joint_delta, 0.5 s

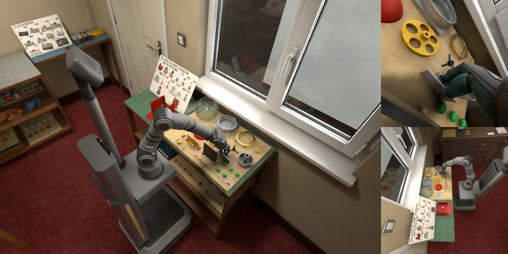R joints 36 17 3 114 11 24 -39, 429 -229 844, -21 -13 -97, 97 -12 -19, 6, tips 13 31 105, 20 49 105, 5 49 105. Torso joints 461. Base. Camera -236 -647 1920, 47 49 -74, 73 -69 0

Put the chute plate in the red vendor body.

R498487497496496517505494t501517494i499493498m500494498 B500500500
